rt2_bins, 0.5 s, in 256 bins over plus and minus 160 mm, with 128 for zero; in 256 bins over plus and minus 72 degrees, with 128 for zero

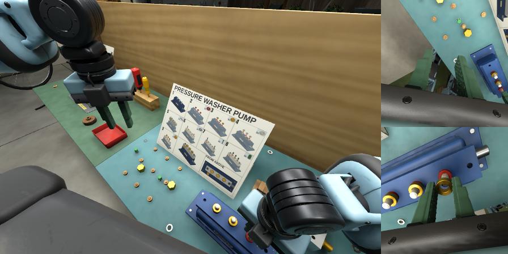R 283 -92 121, 0 0 -100, -50 -86 0, 22. L 348 281 314, 0 -1 -100, 43 -90 0, 32. Base. Camera 156 28 545, 69 25 -68, 34 -94 0

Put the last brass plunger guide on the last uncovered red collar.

0 128 128 109 128 128 128 230 128 128 128 128 128 128 181 128 128 128
